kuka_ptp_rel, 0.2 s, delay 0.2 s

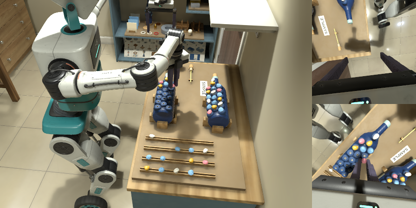R joints 99 7 -94 77 -81 89 -51, 481 12 167, 0 -1 -100, 87 50 0, 19. L joints 129 66 -116 99 106 -98 114, 431 383 253, 0 0 -100, -99 12 0, 128. Torso joints 340. Base. Camera 385 -976 988, 1 72 -69, 100 -1 0

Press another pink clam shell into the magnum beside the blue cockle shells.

R: PTP_REL {A1 -0.13, A2 -0.35, A3 -0.08, A4 0.03, A5 -0.09, A6 -0.17, A7 0.37}
R: GRIP(0.0)
